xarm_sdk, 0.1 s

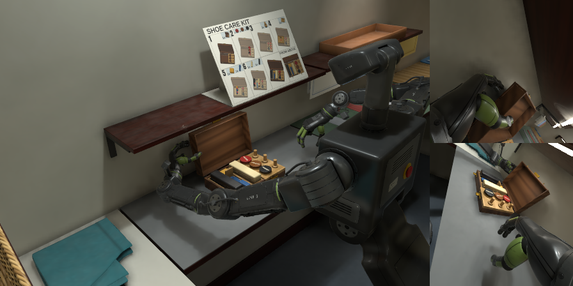R 419 -336 89, 6 8 -100, 63 77 10, 50, tips 15 14 124, 24 79 125, 7 79 125, -10 40 66, -22 38 59. L 676 99 164, -8 -99 14, -99 7 -12, 67, tips 14 -6 124, 24 -87 125, 7 -88 125, -10 -40 66, -22 -39 60. Base. Camera -369 923 913, 65 -59 -48, -70 -72 -6
right.set_servo_cartesian([418.7, -335.9, 89.1, 174.5, -0.4, 140.6])
right.set_gripper_position(445)
right.move_thumb(15.1, 14.2, 124.2)
right.move_index(24.2, 79.5, 125.4)
right.move_middle(6.6, 79.3, 125.0)
right.move_ring(-10.1, 40.2, 66.1)
right.move_little(-21.6, 38.4, 59.3)
left.set_servo_cartesian([675.7, 99.4, 163.9, -40.8, -79.1, 126.4])
left.set_gripper_position(589)
left.move_thumb(14.4, -6.0, 124.1)
left.move_index(23.9, -87.4, 125.5)
left.move_middle(6.6, -87.5, 125.4)
left.move_ring(-9.8, -40.1, 66.1)
left.move_little(-21.5, -38.9, 59.6)
base.move(0.0, 0.0, 0.0)

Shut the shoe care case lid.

right.set_servo_cartesian([418.8, -335.9, 89.1, 174.5, -0.4, 140.6])
right.set_gripper_position(448)
right.move_thumb(15.1, 14.3, 124.2)
right.move_index(24.2, 79.6, 125.4)
right.move_middle(6.6, 79.0, 125.1)
right.move_ring(-10.1, 40.2, 66.2)
right.move_little(-21.3, 38.5, 59.3)
left.set_servo_cartesian([676.8, 90.3, 164.0, -40.8, -79.1, 126.4])
left.set_gripper_position(590)
left.move_thumb(14.5, -5.4, 124.2)
left.move_index(23.8, -88.0, 125.4)
left.move_middle(6.6, -87.9, 125.3)
left.move_ring(-9.8, -40.2, 65.9)
left.move_little(-21.5, -39.3, 59.9)
base.move(-0.1, 0.0, 0.0)
